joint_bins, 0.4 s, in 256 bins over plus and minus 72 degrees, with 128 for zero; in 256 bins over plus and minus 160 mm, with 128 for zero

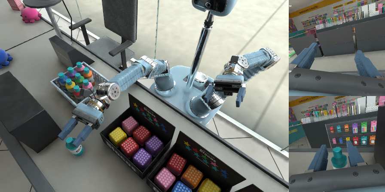R joints -36 52 -41 35 37 15 155, 816 -11 1030, 96 27 1, 27 -96 0, 48. L joints -8 -41 13 124 97 -28 44, 374 283 1061, 98 18 5, 19 -89 -41, 94. Torso joints 249. Camera 833 324 1561, -46 -41 -79, -67 75 0

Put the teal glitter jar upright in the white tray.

128 128 128 129 128 127 127 0 128 128 128 128 128 128 128 255 128
